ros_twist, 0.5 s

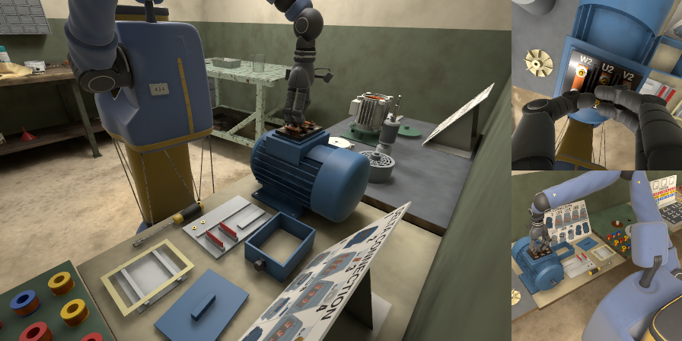R 663 179 266, 0 0 -100, 39 -92 0, 0, tips 0 -13 159, 15 6 158, -15 12 160. Camera 1154 -419 534, -65 57 -51, 65 76 2

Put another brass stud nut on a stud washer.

twist: {linear: {x: -0.004, y: -0.014, z: 0.000}, angular: {x: 0.00, y: 0.00, z: -1.91}}
gripper: {position: 0.000}
thumb: {thumb_x: 0.000, thumb_y: 0.000, thumb_z: 0.000}
index: {index_x: 0.000, index_y: 0.000, index_z: 0.000}
middle: {middle_x: 0.000, middle_y: 0.000, middle_z: 0.000}
